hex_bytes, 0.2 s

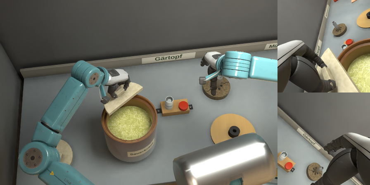R 213 881 626, 0 100 0, -14 0 99, 96, tips 15 -12 123, 21 106 124, 4 106 125. L -87 987 642, 1 100 1, -73 1 -68, 18, tips 15 -24 124, 15 -69 125, 6 -45 63. Base. Camera 1267, -2 84 54, 100 2 0

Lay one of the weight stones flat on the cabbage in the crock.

8008008008008008000008008008008008008008008008008EA83D8237FE8079AFFA8800800800800800800800800800800800800
